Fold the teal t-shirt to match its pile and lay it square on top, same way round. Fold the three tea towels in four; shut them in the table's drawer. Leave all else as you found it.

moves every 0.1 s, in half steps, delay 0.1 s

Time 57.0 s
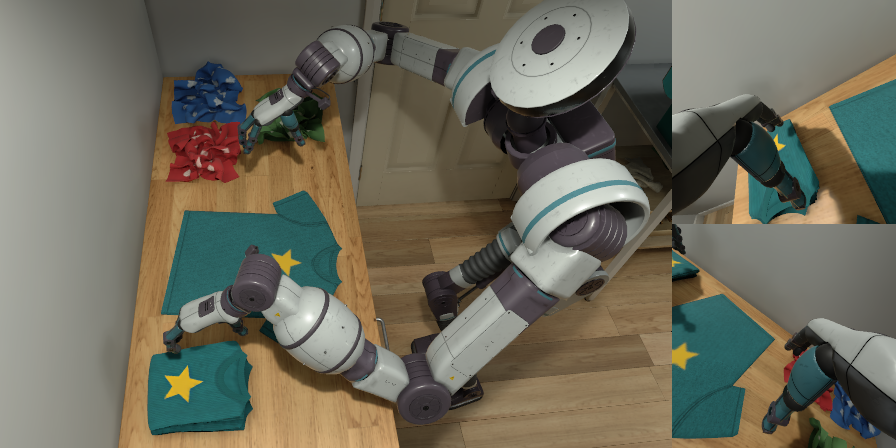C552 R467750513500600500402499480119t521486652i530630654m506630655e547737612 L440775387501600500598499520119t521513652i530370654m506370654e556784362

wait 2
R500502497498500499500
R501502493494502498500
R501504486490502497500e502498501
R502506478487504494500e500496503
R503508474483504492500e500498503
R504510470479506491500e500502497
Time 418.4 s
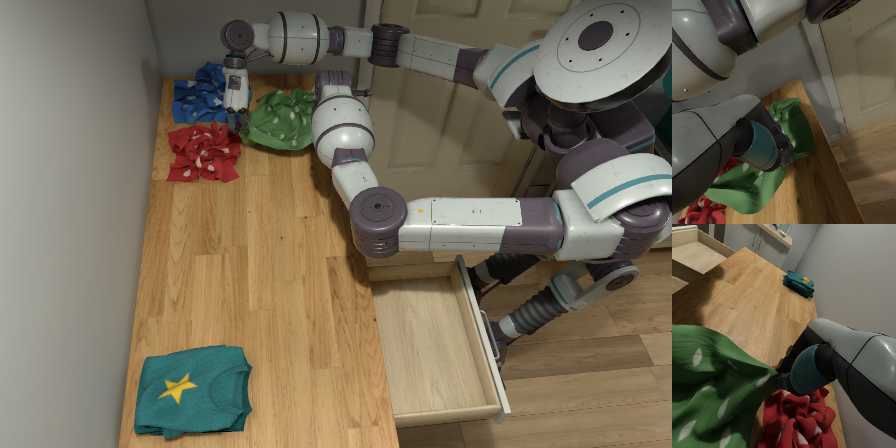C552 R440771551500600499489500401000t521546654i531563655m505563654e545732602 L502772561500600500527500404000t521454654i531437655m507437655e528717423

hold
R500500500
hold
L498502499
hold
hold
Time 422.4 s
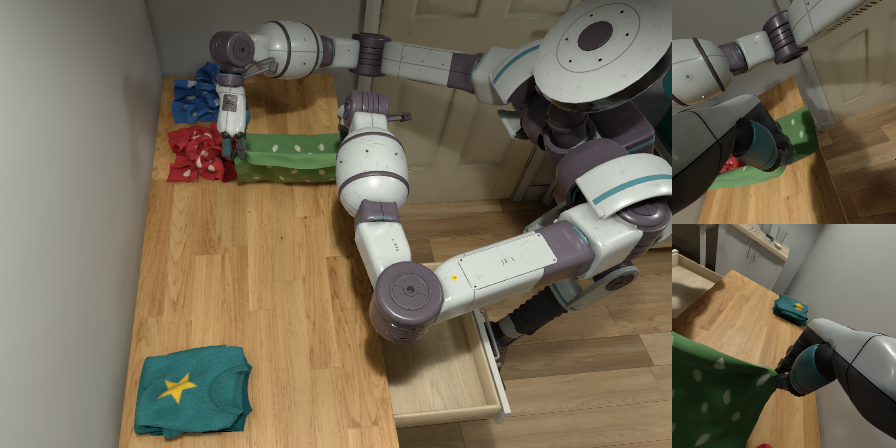C552 R446746500500600500490500401000t521546654i531563655m505563654e531730586 L518746508500600500528500404000t521454654i531437655m507437655e536704369

R509530453500498500500 L514532454
R513540439502496501500 L515540440500504500500
R510536439502496501500 L515538440500504500500
R511538442500496500500e490516477 L515538443500504500500
R512538443500496500500 L515540446500504500500e534518445
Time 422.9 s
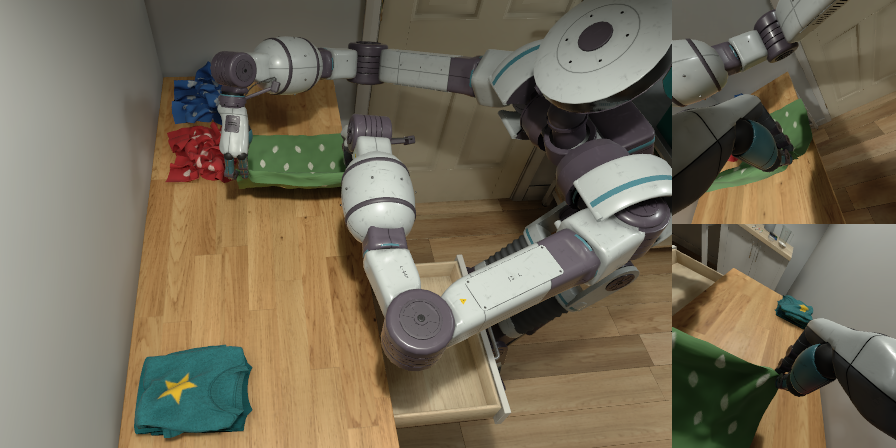C552 R448754488500600500492500400000t521546654i531563655m505563654e529734582 L521754496500600500525500403000t521454654i531437655m507437655e541709359

R513536446500496500500 L514540444500504500500
R514536442 L515538443498504499500
R512540440500496500500 L516540441498504499500
R512538440499496502500 L515538443500504500500
R512540440499496502500 L515542440500504500500
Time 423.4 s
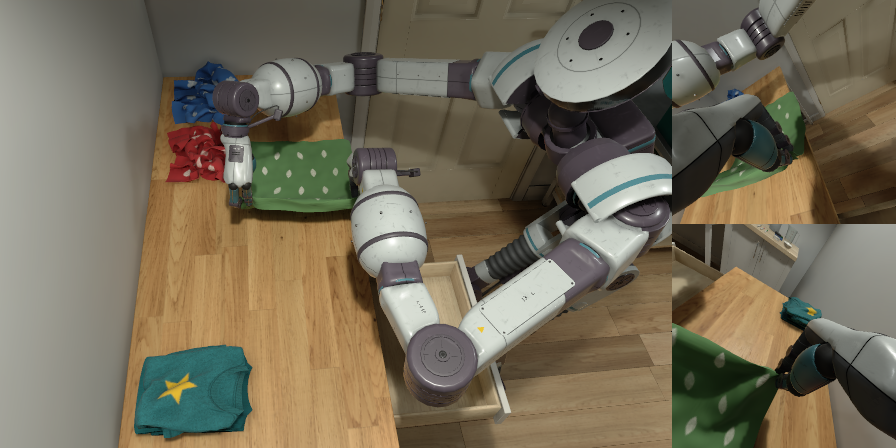C552 R451763474500600501496501400000t521546654i531563655m505563654e527738574 L525764482500600500521500402000t521454654i531437655m507437655e550714345

R513542436500496500500 L515544437498504499500e547518445
R514544434500496500500 L514546434498504499500e550514445
R513544433500494500500 L514546434e551516449
R511544435 L514546434500504500500e555518447
R513544433499496502500 L514546434500504500500e556514450
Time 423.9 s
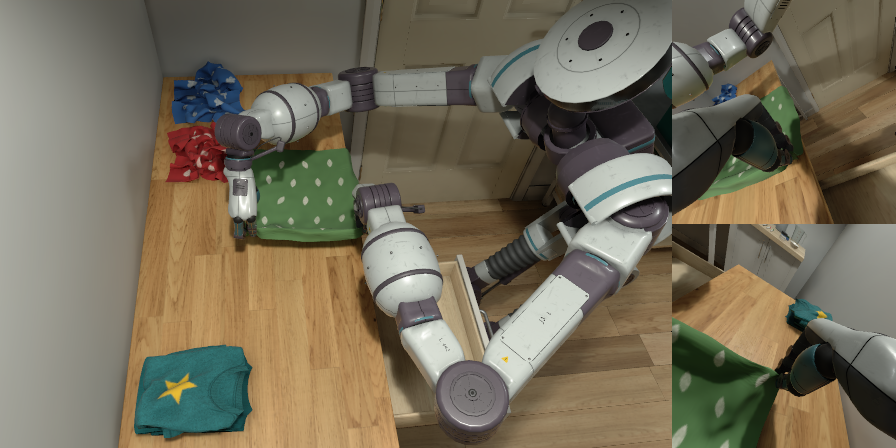C552 R454775457500600501500501400000t521546654i531563655m505563654e524745565 L529776466500600500519500402000t521454654i531437655m507437655e562720332

R514544434499494502500 L514546434498504499500
R513542439 L513542439498504499500
R509526461 L509526461
hold
hold
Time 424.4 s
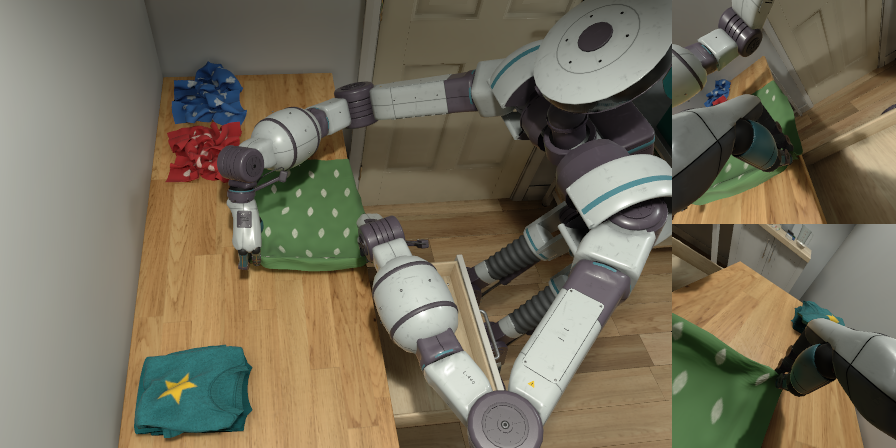C552 R457784443499600501503501400000t521546654i531563655m505563654e523750555 L532785452500600500515500401000t521454654i531437655m507437655e576723321

hold
R500500500498498499500
hold
hold
hold
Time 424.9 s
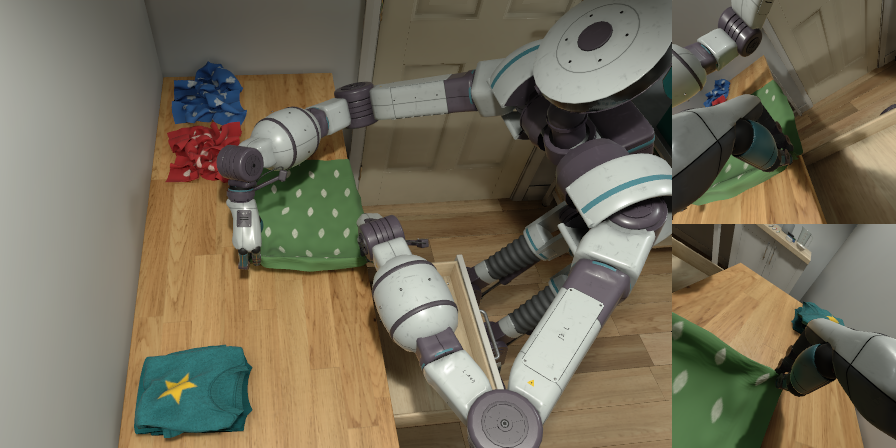C552 R457784444500600500504500400000t521546654i531563655m505563654e523750555 L532785452500600499515500401000t521454654i531437655m507437655e576723321

L500500500
hold
hold
hold
hold
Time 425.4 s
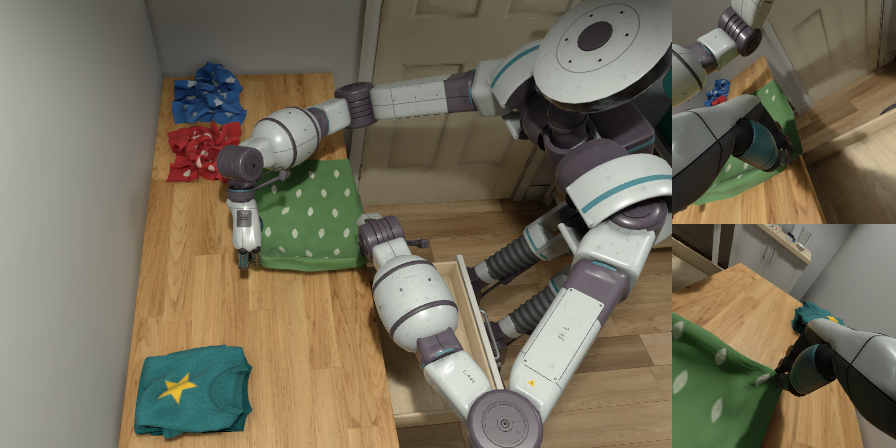C552 R457784444500600500504500400000t521546654i531563655m505563654e523750555 L532785452500600499515499401000t521454654i531437655m507437655e576723321

hold
hold
hold
hold
hold
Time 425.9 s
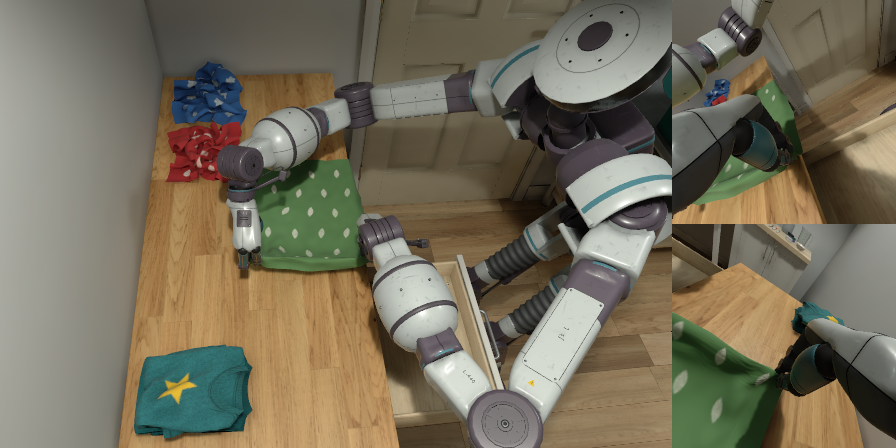C552 R457784444500600500504500400000t521546654i531563655m505563654e523750555 L532785452500600499515499401000t521454654i531437655m507437655e576723321

hold
hold
R492480501 L490480502
R483460502e485472493 L482460503502498501500
R479446501 L478446505
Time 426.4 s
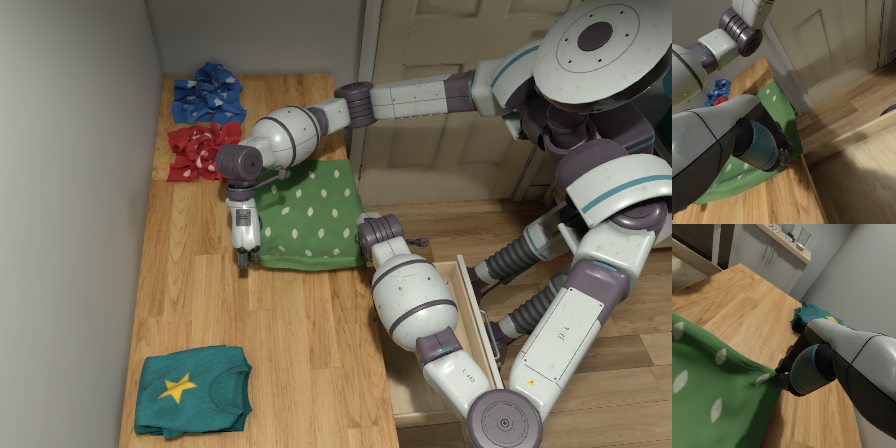C552 R456781444500600500504500400000t521546654i531563655m505563654e522750554 L531783452500600500516500401000t521454654i531437655m507437655e575723321

R479450501501500498500 L479448504500496500500
R479452501 L479448504
R479450501 L478448505e485470503
R479448501 L478448505501498498500e485470506
R480448499 L478448505e486472504
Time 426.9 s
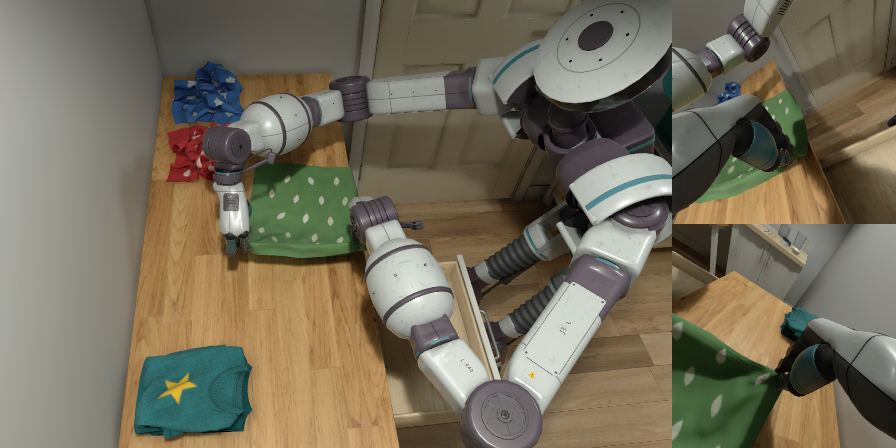C552 R451768444500600500504500400000t521546654i531563655m505563654e518742551 L525769453500600500518500402000t521454654i531437655m507437655e572716322

R480444499 L480444502500496500500
R483446496 L483444502
R483440496 L483442502
R483442496 L483442502500498500500
R484442497e484462485 L483442502e491466505
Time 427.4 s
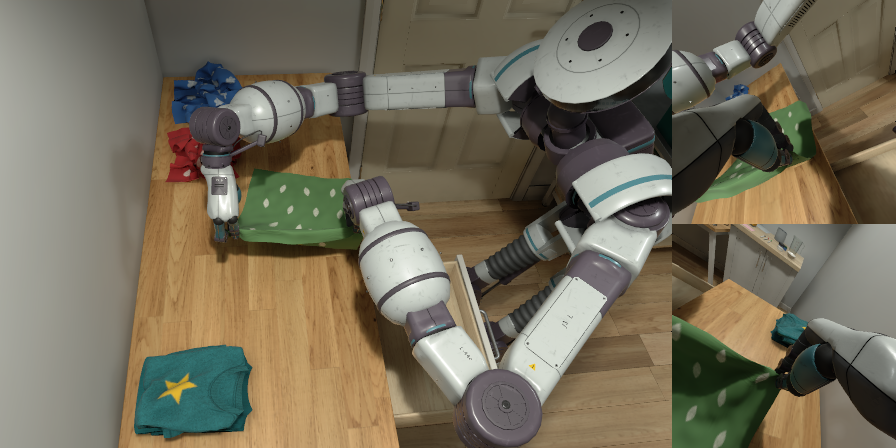C552 R446754444500600500504500400000t521546654i531563655m505563654e514735547 L520755454500600500520500402000t521454654i531437655m507437655e569709324

R485442496e484460485 L484442500500498500500
R484440497 L483442502500496500500
R485448496 L483450499
R489484488 L490484490
R498522480 L498522480
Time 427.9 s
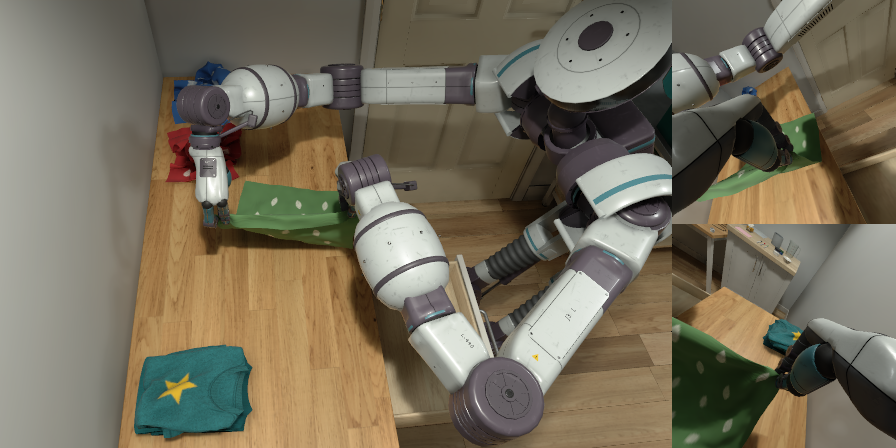C552 R442740443500600500504500400000t521546654i531563655m505563654e511726543 L516741454500600500522500403000t521454654i531437655m507437655e566702326

R503548474 L503546474
R503546474 L504546473
R504546475 L506546474e525518482
R506546477 L506546474e525516482
R504546475 L504546475e524518483
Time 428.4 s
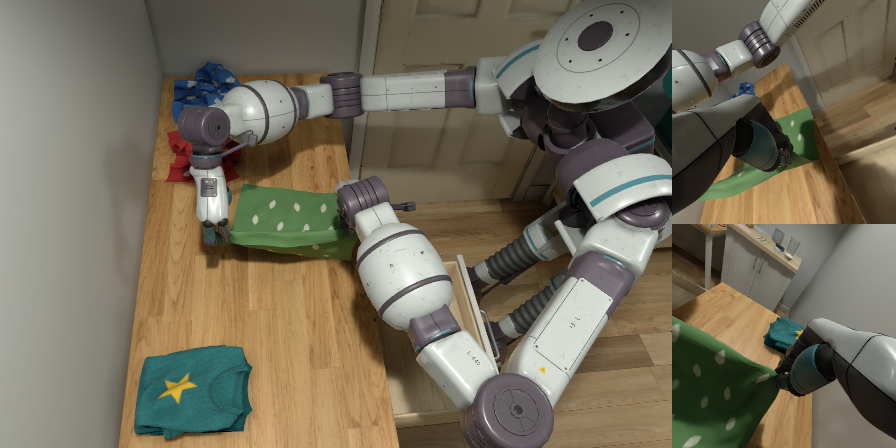C552 R443751437500600500504500400000t521546654i531563655m505563654e511730540 L517752448500600500522500403000t521454654i531437655m507437655e571706322

R504548475 L504548475
R504552475 L504552473
R506558474 L506558474
R506560474e506524487 L505560471500502500500
R506560474e506522487 L505560471
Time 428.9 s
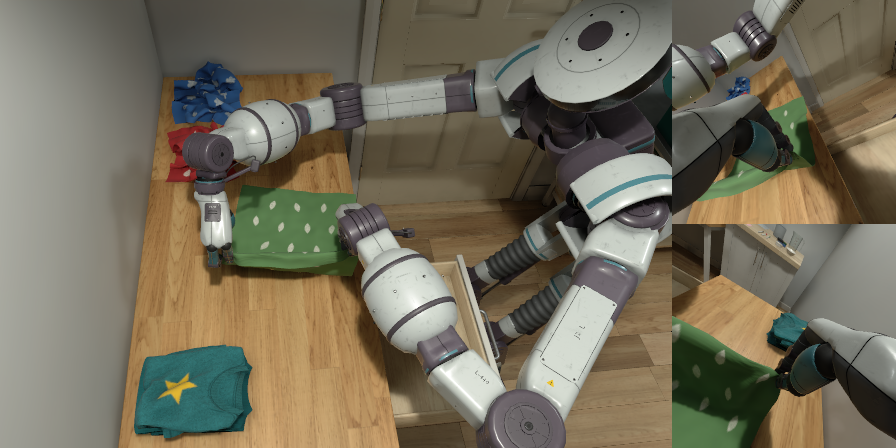C552 R444764430501600500504500400000t521546654i531563655m505563654e512737536 L518765441500600500522500403000t521454654i531437655m507437655e578713317

R506562474e507524485 L505560471
R504558475 L506558474
R504538485 L504536483500502500500
L502514494
hold
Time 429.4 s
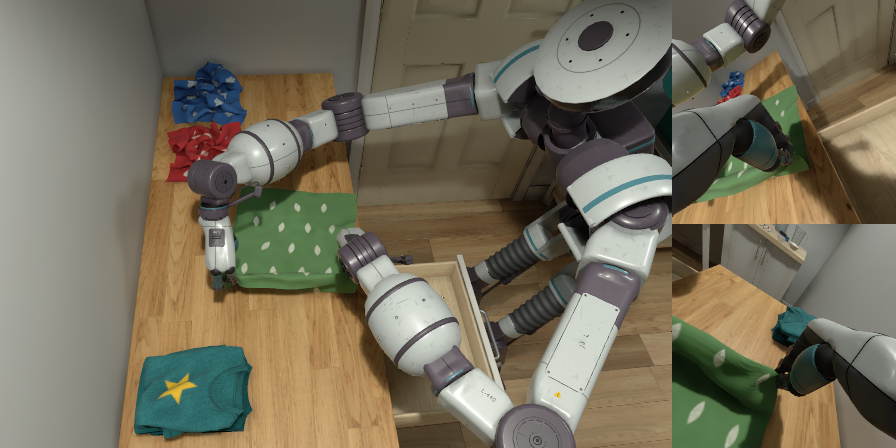C552 R445777425501600500504500400000t521546654i531563655m505563654e514742532 L519778435500600501521501402000t521454654i531437655m507437655e584719314

hold
hold
hold
hold
hold
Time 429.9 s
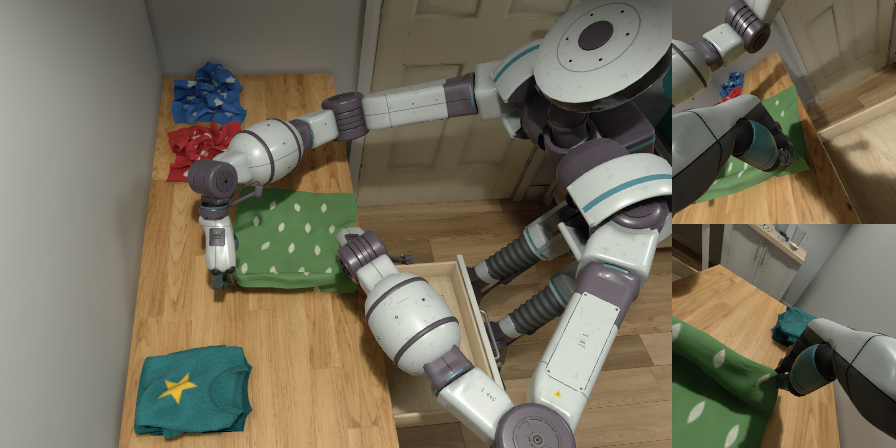C552 R445777425500600500504500400000t521546654i531563655m505563654e514742533 L519778435500600501521501402000t521454654i531437655m507437655e584719314

hold
hold
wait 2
R499490520500506500500 L501490506500502500500
R499478540500512500500 L501478511500506500500
R499470553500514500500 L502472517499508502500e481480508
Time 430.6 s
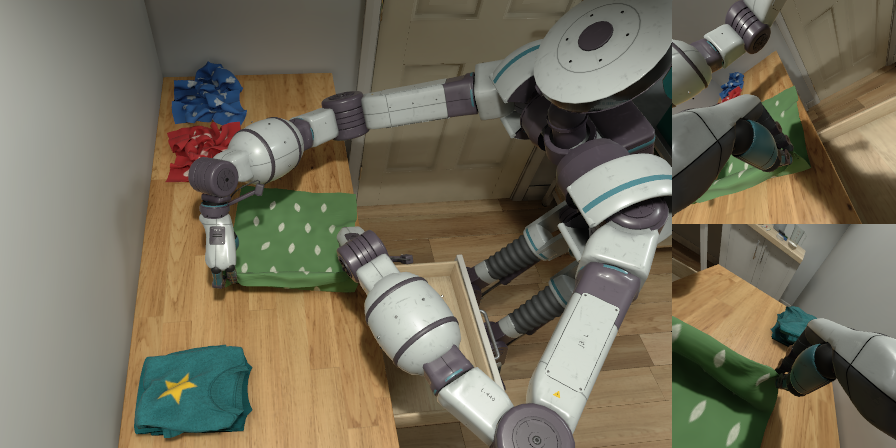C552 R445775427500600500501500400000t521546654i531563655m505563654e514742534 L519776436500600501520501402000t521454654i531437655m507437655e584719315

R500472551498514499500 L502472517497510500500e480482509
R500474551498514499500 L502472517498510499500e481490511
R498472550500514500500 L500472516500508500500e484492510
R498476550500516500500 L502474514500508500500e482486509
R500474551500514500500 L502474517500508500500
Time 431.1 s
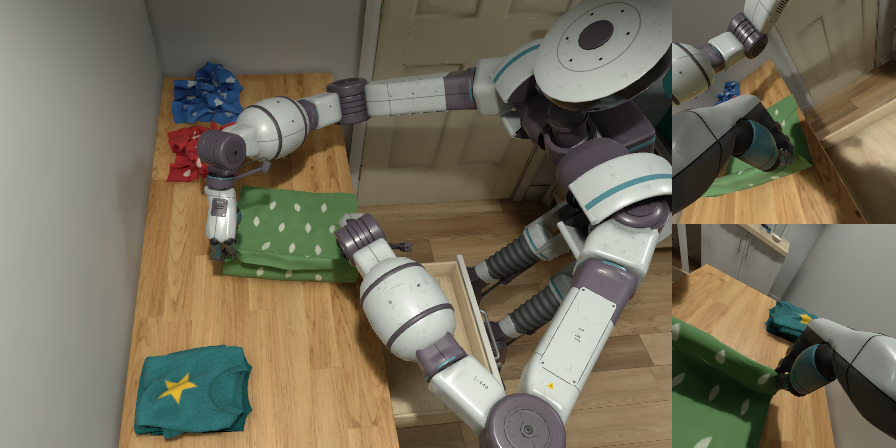C552 R445769439500600500490500401000t521546654i531563655m505563654e516741547 L520770440500600500512500401000t521454654i531437655m507437655e579715317

R502476555500510500500 L504474534
R501474560 L503476551
R501478562 L502478561
R502478561e512484543 L504478562
R502476561e512482543 L504476562
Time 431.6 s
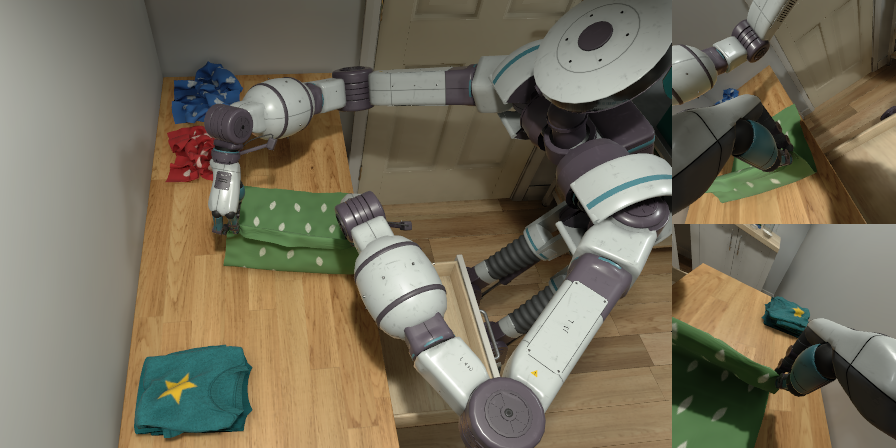C552 R445762455500600500482500402000t521546654i531563655m505563654e520740559 L520763451500600500509500400000t521454654i531437655m507437655e571713322

R502478561e513486541 L504478559
R504492559e516496538 L505494558
R503508557e518500538 L503508557
R502516555e518500538 L502516555
R501516552 L502516555
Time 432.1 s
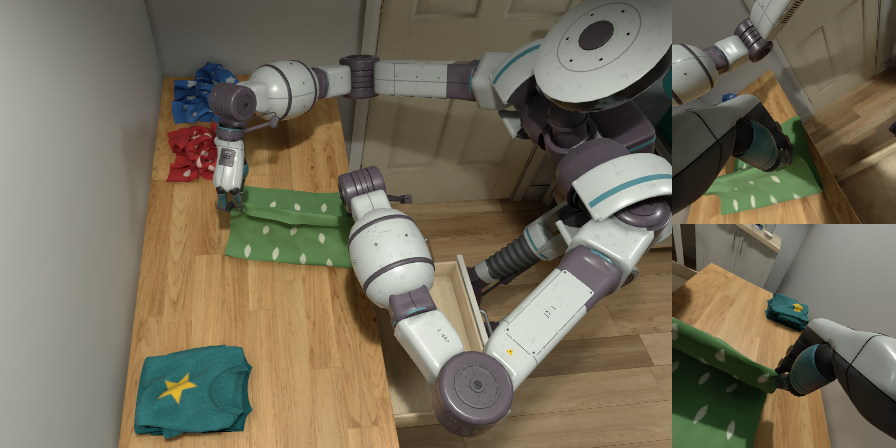C552 R446760470500600500482500402000t521546654i531563655m505563654e524738570 L521761466500600500509500400000t521454654i531437655m507437655e560712332

R502516555 L503516554
R503516554 L503516554e467504541
R503516557 L503516554
R505518555 L502516555
R502526555 L503526554
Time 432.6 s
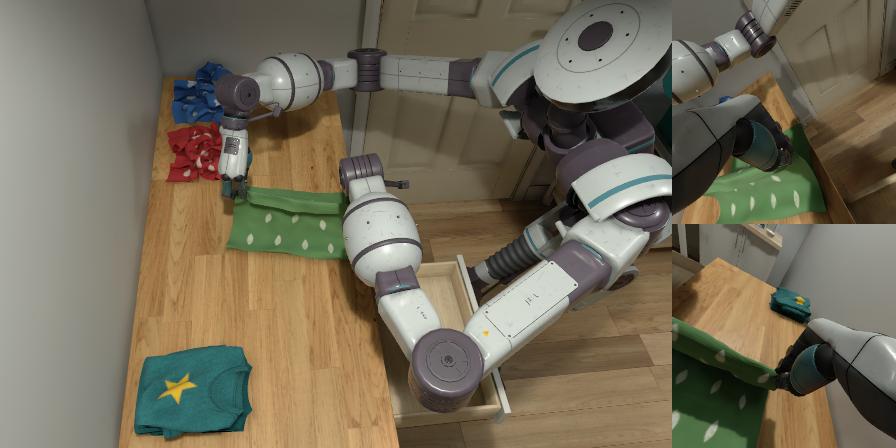C552 R447764484500600500482500402000t521546654i531563655m505563654e530739579 L522765480500600500509500400000t521454654i531437655m507437655e552713343

R503536551 L503536551
R503544551 L503542551
R501542550 L503542551e478522544
R501542550501500498500 L503544551e479520542
R502542548 L502544548
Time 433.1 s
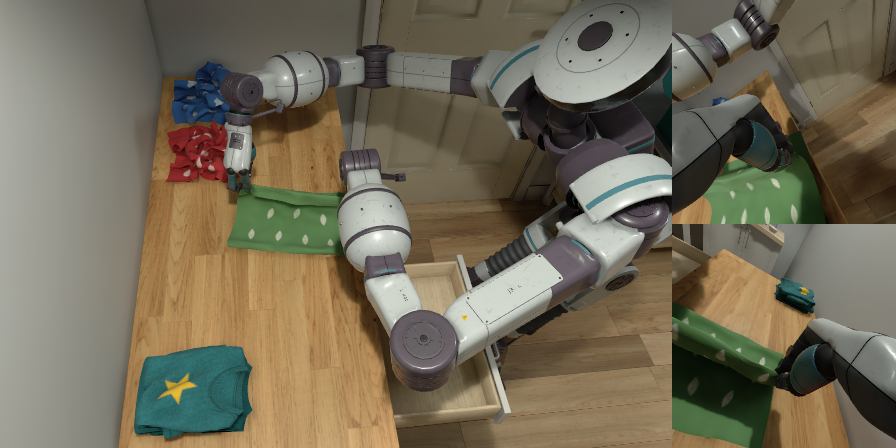C552 R447774497500600500482500402000t521546654i531563655m505563654e536741587 L522775493500600500509500400000t521454654i531437655m507437655e545719354

R503550544 L503548541
R501554537 L502554535
R503558531 L502558532
R502554530e517510514 L500554528
R502536520e512504510 L501536518
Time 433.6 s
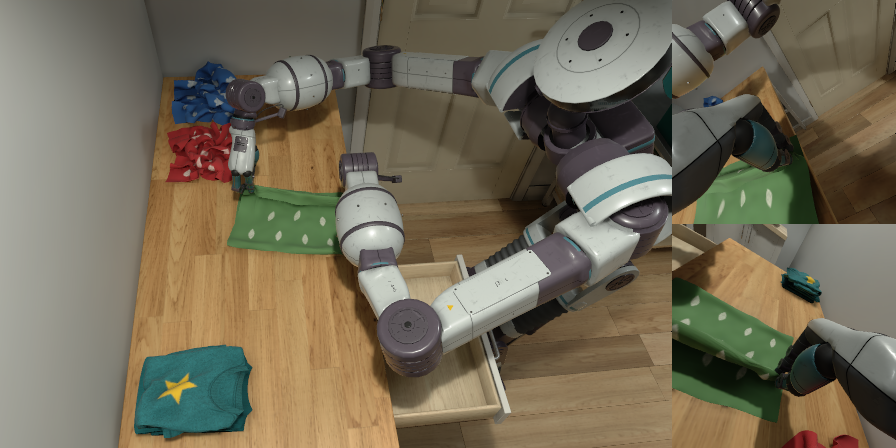C552 R448787507501600500482500402000t521546654i531563655m505563654e542744592 L523788503500600500509500400000t521453654i531437655m507437655e542727364

R499514507e505500504
hold
R501500498
hold
hold
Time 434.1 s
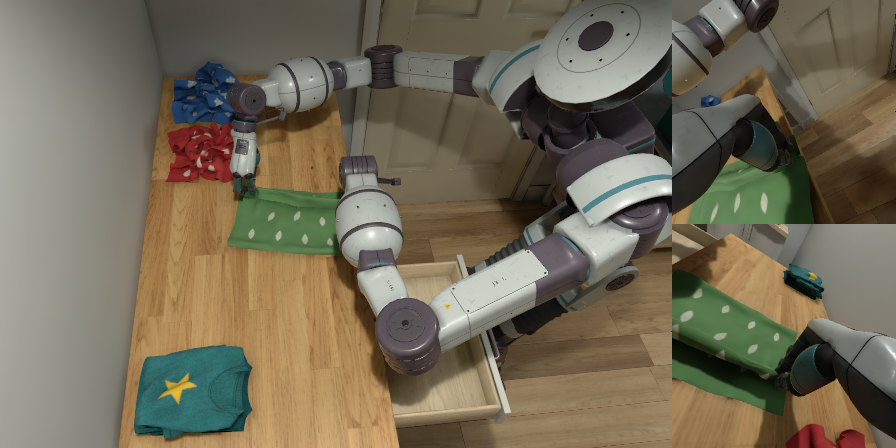C552 R448790508500600500482500402000t521546654i531563655m505563654e543745593 L523791505499600500509500400000t521454654i531437655m507437655e541730366

R499500502 L500502503
R500500503
R499500502 L502500501
hold
hold
hold
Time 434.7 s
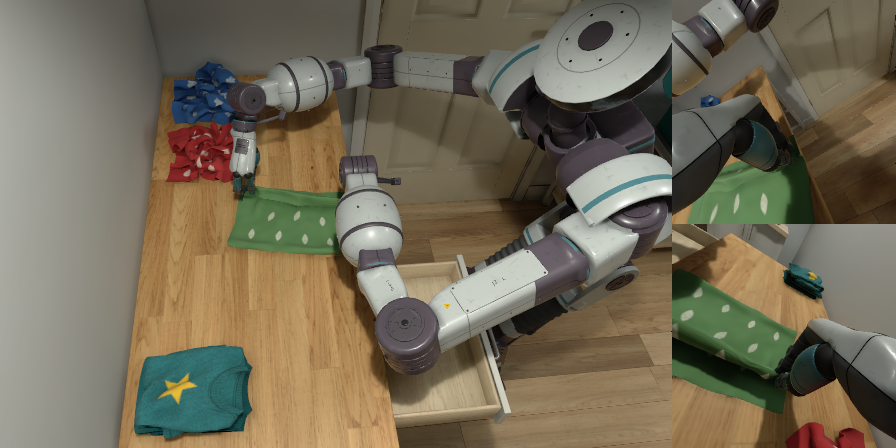C552 R448790509500600500482500402000t521546654i531563655m505563654e543745593 L523791505499600500509500400000t521454654i531437655m507437655e541730366

hold
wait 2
R500502500 L500502500
R504512498 L503512497
R507522495 L505524494
R508528493 L506530492
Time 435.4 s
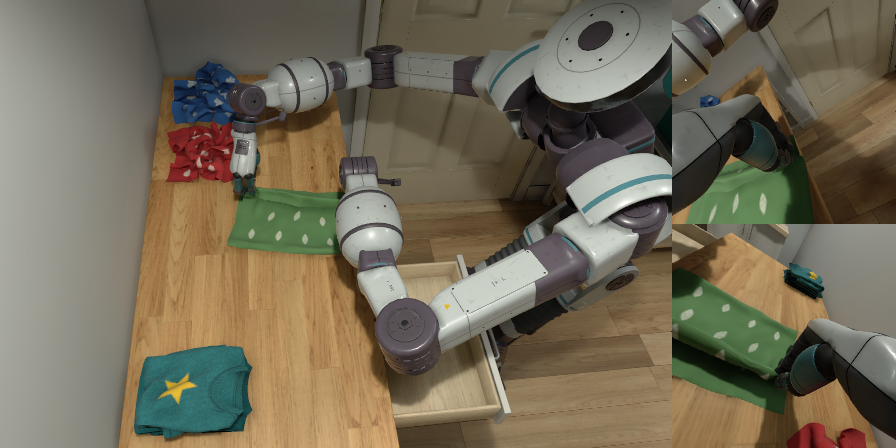C552 R448791509500600500482500402000t521546654i531563655m505563654e544745593 L523792505499600500509500400000t521454654i531437655m507437655e542730366

R505526494 L505528494
R504518495 L504518495
hold
hold
hold
L500504500
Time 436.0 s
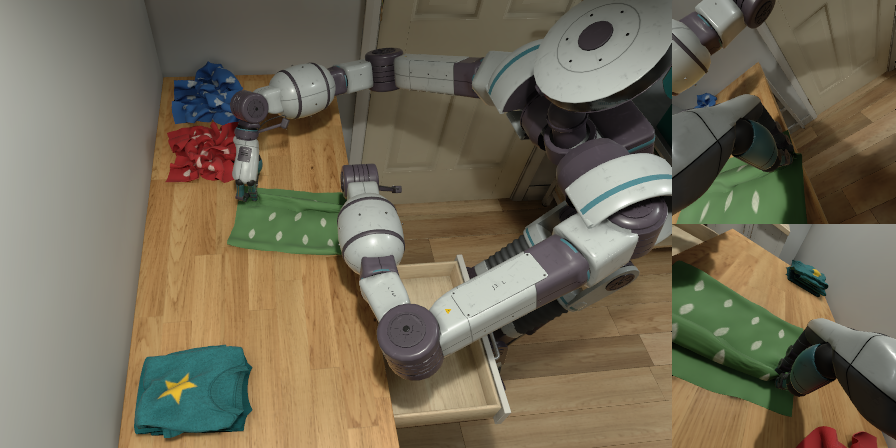C552 R449796508500600500482500402000t521546654i531563655m505563654e545747593 L524797504499600500509500400000t521453654i531437655m507437655e543733365

Rt504536484i498477489m501491495 Lt505463484i498523489m499509494e497494500
Rt502520492i499495498m501501498 Lt503480491i499508496m499499497
Rt501496498i500511500m501514500 Lt501504498i500488499m499486500
Rt500484499i500519500m501516500 Lt501517500i500480500m500480501
Rt501481500i499521500m501518501 Lt501520501i499479501m500481501
Rt500485501i500515499m500512501 Lt500515501i499486500
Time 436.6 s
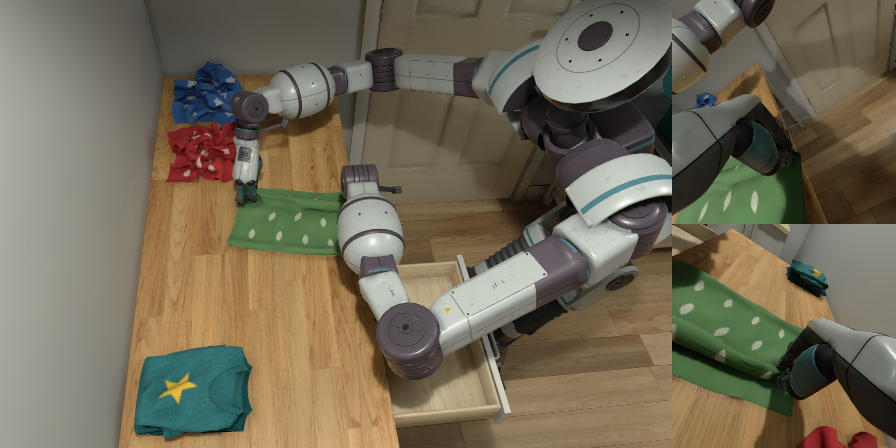C552 R449796508500600500482500402009t522544652i530572655m506575654e545747593 L524797504499600500509500400010t521456652i530427654m506425654e543733365

Rt500495500i500505499m500506500 Lt500505500i500496499m500496500
Rm500501500
Rt500501500i500499500 Lt500499500m500501500
hold
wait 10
R501486496 L501486496
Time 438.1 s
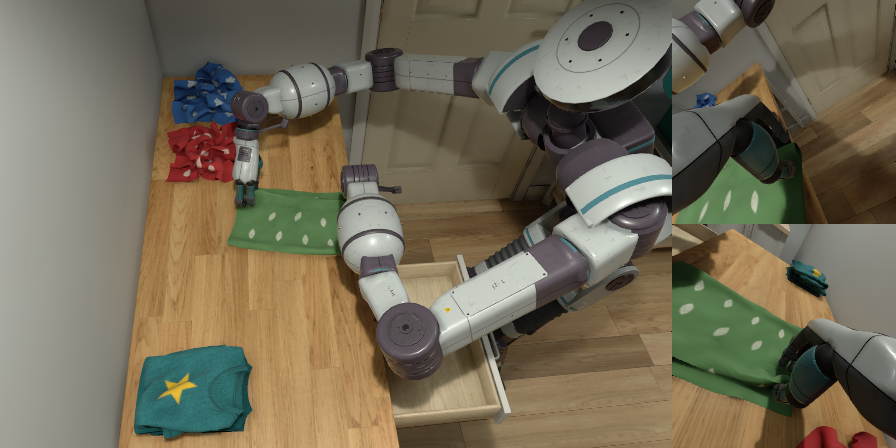C552 R449796508500600500482500402034t522531653i530585654m506586654e545747593 L524797504499600500509500400034t521469653i530414654m506415654e543733365

R503476493 L496474492
R514476498506498499500 L473476499507500501500
R529490508514496498500 L451488510516502500500
R538496513520494498500 L439498515520502501500
R541498513521494496500 L435498517520500501500
